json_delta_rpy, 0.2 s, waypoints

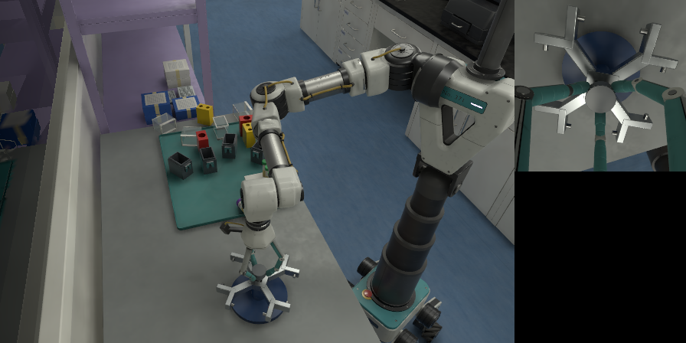R 600 -163 131, -1 2 -100, -98 -21 0, 33, tips 0 -22 199, 19 12 199, -22 12 199. Base. Camera 1022 299 1054, -50 -56 -66, -75 66 1

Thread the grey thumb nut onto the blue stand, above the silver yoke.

{"arm": {"position": {"x": 0.2, "y": -0.4, "z": -6.4}, "grip": 0.11, "thumb": {"thumb_x": 0.0, "thumb_y": 16.8, "thumb_z": -4.9}, "index": {"index_x": -23.8, "index_y": -13.9, "index_z": -9.7}, "middle": {"middle_x": 25.1, "middle_y": -15.8, "middle_z": -10.0}}}
